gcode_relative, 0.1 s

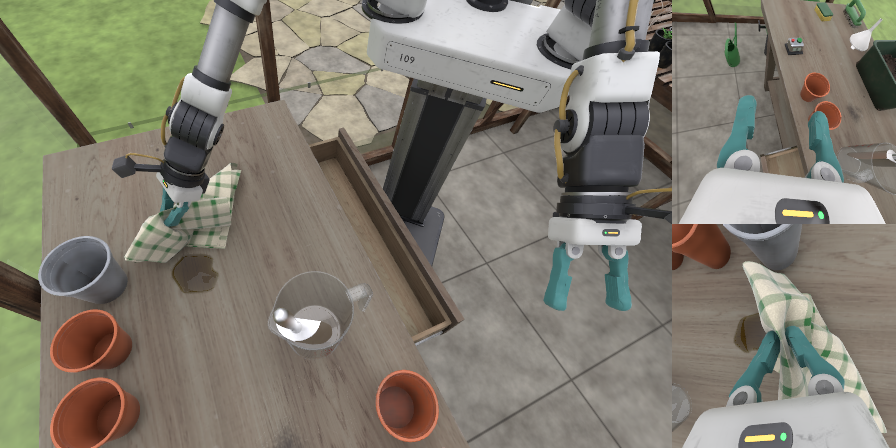R 596 -419 987, 48 -27 -83, -49 -87 0, 4. L 574 203 1162, 75 31 -58, 37 -93 0, 59. Camera 801 -39 1511, -50 -15 -85, -36 93 5

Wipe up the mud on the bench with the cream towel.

T1 G91 G1 X6.8 Y5.3 Z-11.9 A0.0 B-0.2 C0.4 S1.9
